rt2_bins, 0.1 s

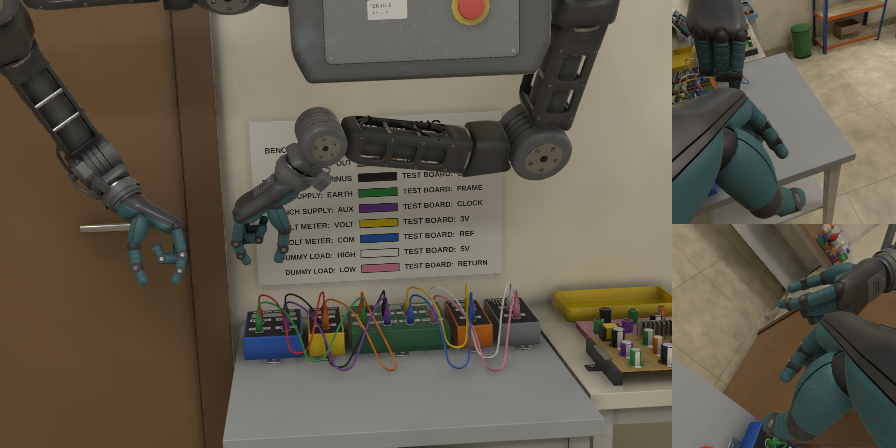R 166 232 218, 26 -1 -97, 0 100 -1, 21, tips 15 21 124, 15 72 125, 7 43 74, -10 41 66. L 130 393 203, -41 1 -91, 0 100 1, 21, tips 15 -22 124, 15 -72 126, 7 -43 74, -10 -40 66. Base. Camera -1296 153 610, 97 -3 -23, -4 -100 -4

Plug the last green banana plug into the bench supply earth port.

0 120 127 132 128 123 128 197 128 128 128 128 128 128 128 128 128 128 128 128 128 129 131 128 128 128 200 128 128 128 128 128 128 128 128 128 128 128 128 128 128 128
